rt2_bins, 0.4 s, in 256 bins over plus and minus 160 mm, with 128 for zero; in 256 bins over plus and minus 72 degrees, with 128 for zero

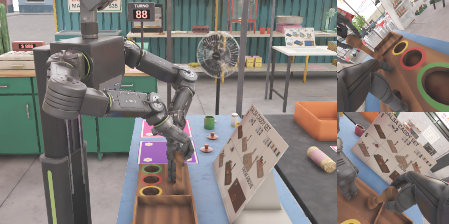R 455 -178 165, -2 -1 -100, 94 33 -2, 29, tips 10 19 104, 20 61 105, 5 60 105, -8 33 49, -18 34 44. L 394 -65 42, 2 -3 -100, -34 94 -3, 81, tips 13 9 102, 20 -89 104, 5 -89 106, -9 -34 55, -18 -33 50. Base. Camera 768 -1231 670, -30 90 -31, 95 31 0

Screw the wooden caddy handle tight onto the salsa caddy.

0 128 128 128 127 129 164 150 123 120 129 129 133 129 128 132 129 128 128 129 128 128 129 128 128 128 128 128 128 0 129 128 128 128 128 128 128 128 127 128 128 128 128 128 128 128 128 128
